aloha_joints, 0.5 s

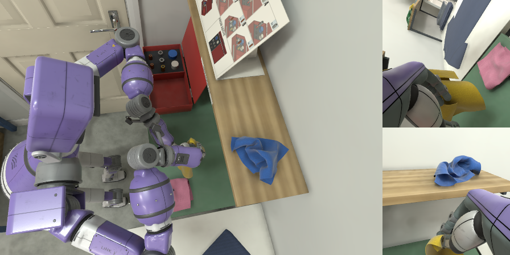R joints 118 38 -67 133 48 -101 120, 494 -43 354, 40 43 -81, 86 -47 17, 0, tips 13 42 124, 22 51 126, 4 52 127, -13 47 122. L joints 108 50 -85 141 42 -57 16, 429 18 208, 55 -1 -83, -20 97 -14, 36, tips 15 -21 125, 21 -72 125, 4 -72 126, -12 -73 121. Torso joints 420. Base. Camera 364 -247 1113, 15 34 -93, 98 -15 11
[1.884, 0.871, -1.485, 2.465, 0.731, -0.992, 0.275, 0.38, 0.015, -0.021, 0.125, 0.021, -0.072, 0.125, 0.004, -0.072, 0.126, -0.012, -0.073, 0.121, 2.053, 0.670, -1.175, 2.324, 0.831, -1.765, 2.090, 0.00, 0.013, 0.042, 0.124, 0.022, 0.051, 0.126, 0.004, 0.052, 0.127, -0.013, 0.047, 0.122, 0.420, 0.000, 0.000, 0.000]

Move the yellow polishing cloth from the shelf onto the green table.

[1.811, 0.866, -1.531, 2.481, 0.472, -0.886, 0.131, 0.38, 0.015, -0.021, 0.125, 0.021, -0.073, 0.126, 0.004, -0.072, 0.126, -0.012, -0.073, 0.121, 2.052, 0.672, -1.175, 2.319, 0.830, -1.761, 2.086, 0.00, 0.021, 0.081, 0.101, 0.018, 0.025, 0.112, 0.005, 0.037, 0.118, -0.013, 0.047, 0.122, 0.420, 0.000, 0.000, 0.000]
